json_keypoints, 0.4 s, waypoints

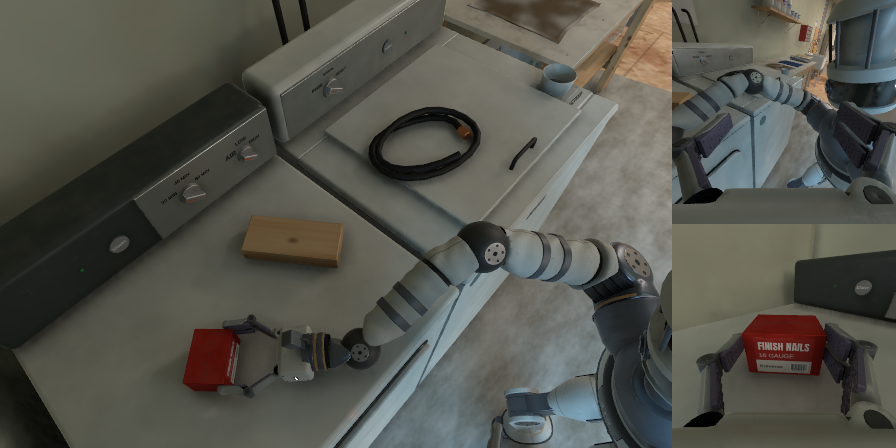R 775 -83 961, 100 1 -6, 1 -100 -1, 94. L 321 78 1122, -33 -93 -16, -94 31 14, 120. Camera 552 135 1692, 3 -55 -83, -100 2 -6
{"right": {"points": [655.4, -84.1, 968.5, 774.4, -25.5, 961.7, 775.8, -139.8, 961.0]}, "left": {"points": [361.3, 189.6, 1141.3, 255.6, 99.9, 1131.7, 387.1, 56.2, 1112.4]}}

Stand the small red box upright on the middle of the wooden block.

{"right": {"points": [603.2, -98.4, 969.6, 722.3, -42.0, 962.2, 723.5, -151.9, 961.8]}, "left": {"points": [361.1, 189.3, 1141.3, 255.5, 99.6, 1131.6, 387.1, 56.0, 1112.2]}}
